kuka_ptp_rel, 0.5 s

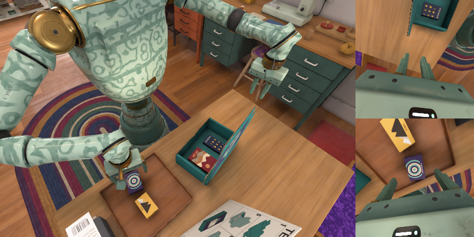R joints 31 66 -55 121 85 -95 106, 334 -315 81, 3 0 -100, -44 -90 -1, 98. L joints 68 30 -54 83 115 -130 0, 534 189 234, -1 -10 -99, -100 -1 1, 30. Torso joints 393. Base. Camera 630 -404 746, -39 47 -79, 77 63 0

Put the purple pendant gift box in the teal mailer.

R: PTP_REL {A1 -1.00, A2 -0.75, A3 -0.25, A4 -1.84, A5 -1.74, A6 1.64, A7 -1.18}
R: GRIP(70.8)
